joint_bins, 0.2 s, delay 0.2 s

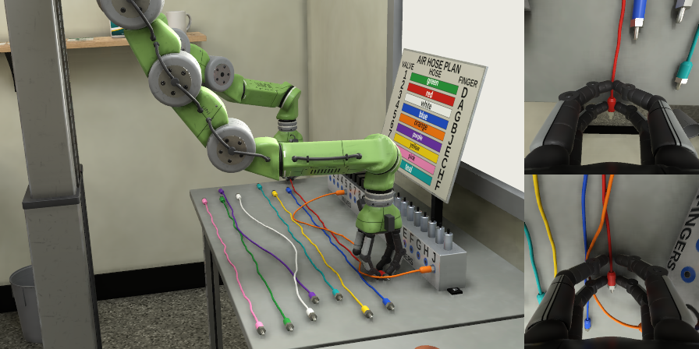R joints 8 24 -1 66 145 108 131, 551 -261 815, 0 -1 -100, 99 12 0, 8, tips 19 -11 146, 18 12 146, -18 13 147, -18 -14 147. L joints 30 36 12 28 153 91 122, 546 470 822, 0 0 -100, -100 1 0, 0, tips 19 7 144, 18 -5 143, -18 -11 145, -18 11 145. Torso joints 815. Base. Camera 26 -1530 1429, 20 94 -28, 97 -22 -4

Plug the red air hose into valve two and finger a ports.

128 128 128 128 128 128 128 0 128 132 126 128 125 125 128 124 124 128 132 124 128 127 128 128 128 128 128 0 128 128 128 128 128 128 128 128 128 128 128 128 128 128 128 128
